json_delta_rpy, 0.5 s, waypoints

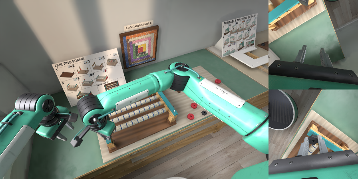R 554 85 175, -1 1 -100, 91 42 0, 26. L 663 199 207, 0 0 -100, -52 85 0, 40. Base. Camera 296 112 709, 52 -42 -75, -67 -74 -5

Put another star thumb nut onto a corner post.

{"right": {"position": {"x": 0.1, "y": -0.7, "z": -8.2}, "rotation": {"roll": 0.2, "pitch": -0.2, "yaw": 0.0}, "grip": 0.00}, "left": {"position": {"x": 0.0, "y": -0.4, "z": 0.0}, "rotation": {"roll": 0.1, "pitch": 0.0, "yaw": 0.0}}}
